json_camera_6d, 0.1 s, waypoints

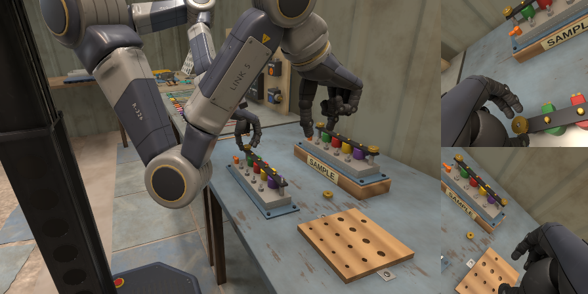R 182 -37 482, 5 91 41, 88 -24 42, 23, tips 15 21 124, 15 73 125, 7 44 74, -10 40 66, -21 39 59. L 85 -7 835, 5 91 41, -82 27 -50, 29, tips 15 -25 124, 24 -69 125, 6 -69 125, -10 -40 66, -21 -39 60. Base. Camera 425, -5 -91 -41
{"right": {"position": [0.182, -0.037, 0.482], "rotation": [-0.481, -0.337, 0.810, 0.875, -0.239, 0.420], "gripper": 0.023, "thumb": [0.015, 0.021, 0.124], "index": [0.015, 0.073, 0.125], "middle": [0.007, 0.044, 0.074], "ring": [-0.010, 0.040, 0.066], "little": [-0.021, 0.039, 0.059]}, "left": {"position": [0.085, -0.007, 0.835], "rotation": [0.565, 0.308, -0.765, -0.824, 0.269, -0.500], "gripper": 0.029, "thumb": [0.015, -0.025, 0.124], "index": [0.024, -0.069, 0.125], "middle": [0.006, -0.069, 0.125], "ring": [-0.010, -0.040, 0.066], "little": [-0.021, -0.039, 0.060]}, "base": [0.000, 0.000, 0.000]}

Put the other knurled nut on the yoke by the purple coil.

{"right": {"position": [0.182, -0.037, 0.482], "rotation": [-0.486, -0.335, 0.807, 0.872, -0.244, 0.424], "gripper": 0.022, "thumb": [0.015, 0.021, 0.124], "index": [0.015, 0.072, 0.125], "middle": [0.007, 0.044, 0.073], "ring": [-0.010, 0.040, 0.066], "little": [-0.021, 0.039, 0.058]}, "left": {"position": [0.086, -0.007, 0.834], "rotation": [0.968, 0.050, -0.245, -0.244, 0.411, -0.879], "gripper": 0.029, "thumb": [0.015, -0.025, 0.124], "index": [0.024, -0.068, 0.125], "middle": [0.006, -0.068, 0.125], "ring": [-0.010, -0.040, 0.066], "little": [-0.021, -0.039, 0.060]}, "base": [0.000, 0.000, 0.000]}
